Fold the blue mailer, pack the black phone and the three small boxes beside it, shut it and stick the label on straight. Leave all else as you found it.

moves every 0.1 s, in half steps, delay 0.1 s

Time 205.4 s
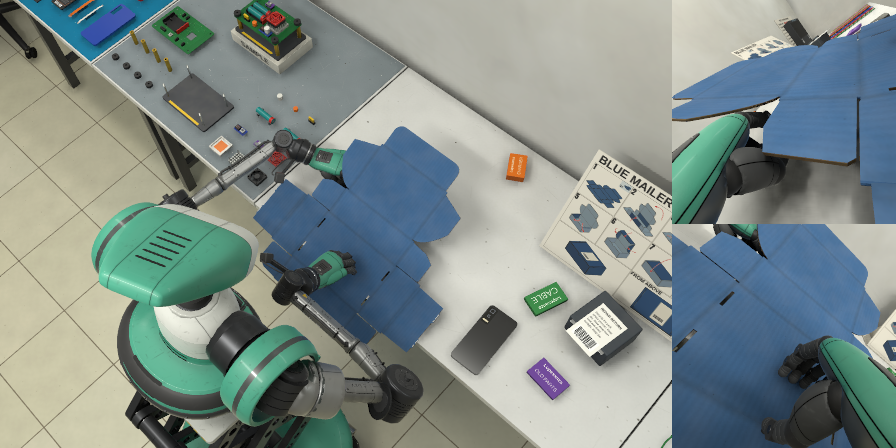C561 R469920446512598513569482570049t515515625i521579625m504579625r488580622l472582609e504887360 L480926511547586483419550529000t533422595i529390621m505460564r490463559l478462554e375893478

R504528500477498519500i500500501 L491484495500508500500
L482472487501516498500
L477466484502526501500i501499500
R499528494492500505500i501502502m500502502 L479468485503532507500
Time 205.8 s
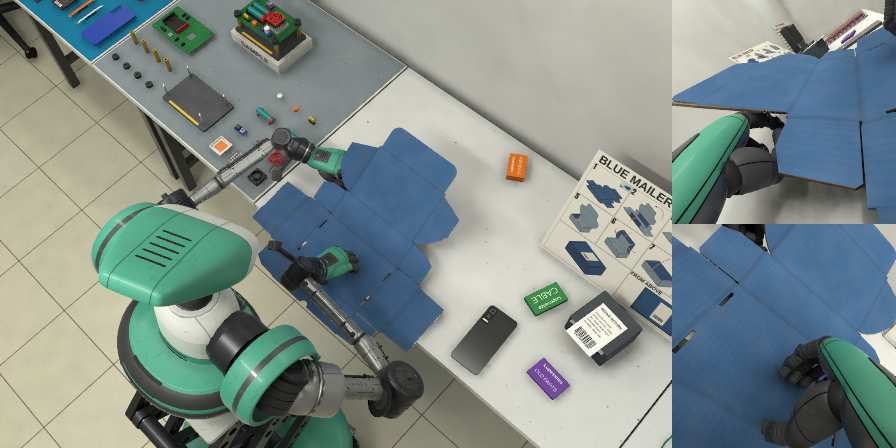C561 R470920447502600503570496571048t515514624i521577624m504578625r488580622l472582609e505886361 L479923509547586481420551533000t533422595i528391622m505460564r490463559l478462554e374893478

L480472487505534510500
Rm500502502 L480476487507534511500i501499499
Ri501502501 L478480486510534513500i501498499
Ri501503501 L478484486512532515500
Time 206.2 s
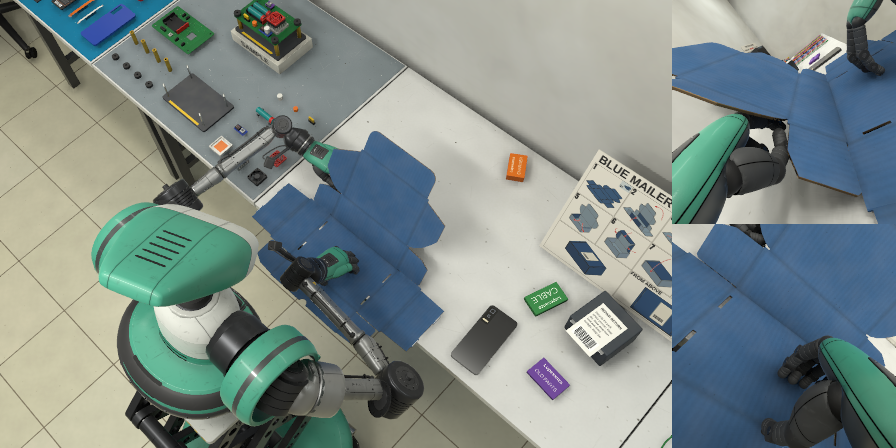C561 R470920447502600504571496571049t515514624i521578626m504579625r488580622l472582609e505886361 L474918506537589474428545552000t533422595i528391622m505460564r490463559l478462554e376888483

Rm500502501 L475486483516530517500
L472488476516526517500i502500499
Rt499499500 L468486468517518515500e473488514
Ri501503500 L460490461515506514500
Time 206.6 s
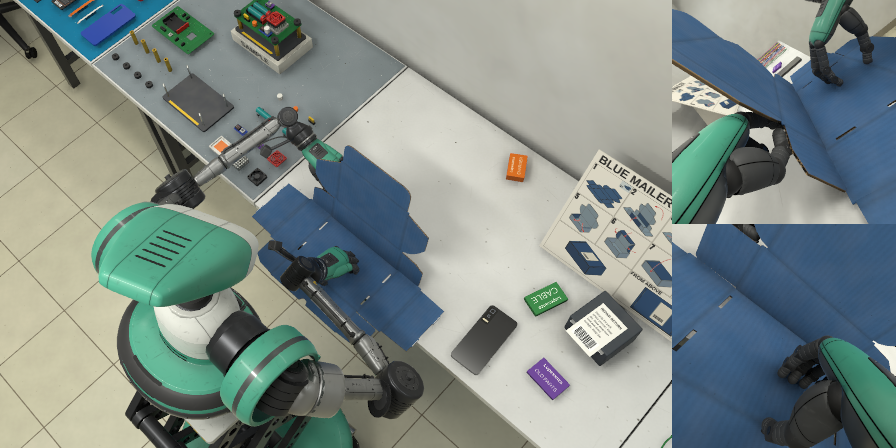C561 R470920447502600503570497571049t515515624i521578626m504579626r488580622l472582609e505886361 L468915502522595477436532570000t533422595i528389621m505460564r490463559l478462554e378884486

Rm501502500 L453498457512494512500i501500500
L451508453509486508500i502499500
L453520455506482506500
Ri501503500m500502501 L457528459504482505500i504500500
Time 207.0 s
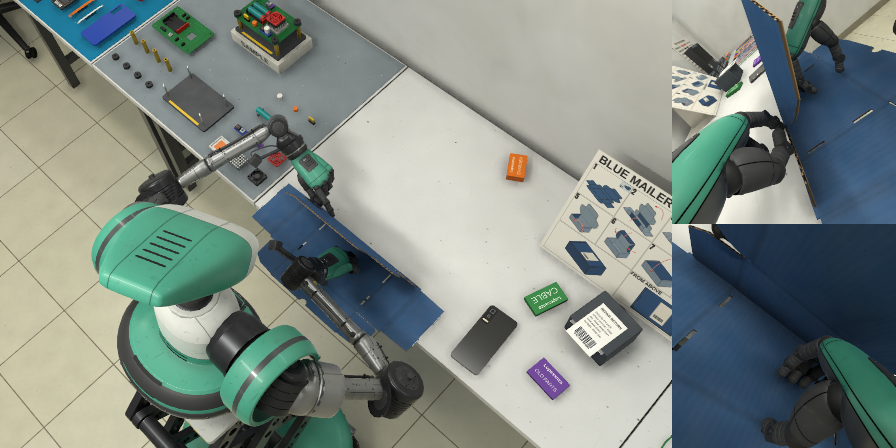C561 R470920447501600503571497571049t515515624i521579625m504579625r488580622l472582609e505886361 L459914494514598486432520570000t533422595i527390621m505460564r490463559l478462554e365884486

Ri501503500 L474524474501488503500
Rt499498501 L488518485i507502501
Li510503501
Li511504502
